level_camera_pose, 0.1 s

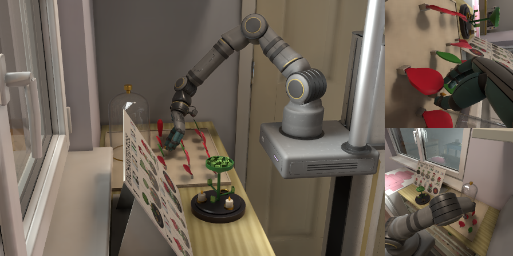R -72 668 1520, -51 85 -16, 30 0 -96, 27, tips 13 20 105, 18 59 106, 3 60 105. Base. Camera 711, 0 37 93, 100 -1 0
R482667630449585484530500404027t500500500i500500500m500500500 B500500500

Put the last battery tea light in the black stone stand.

R480671629449585484529500404027
